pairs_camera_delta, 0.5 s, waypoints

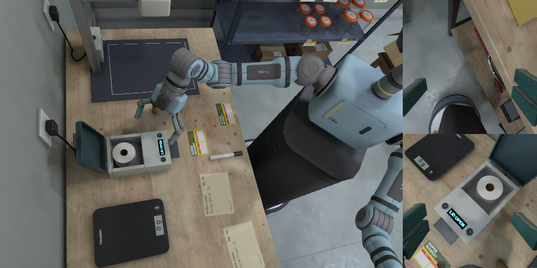R -143 -13 787, -44 73 52, -82 -56 9, 120. L 374 492 791, -45 52 73, -87 -43 -24, 120. Camera 1800, 17 -41 -90

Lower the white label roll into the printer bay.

done
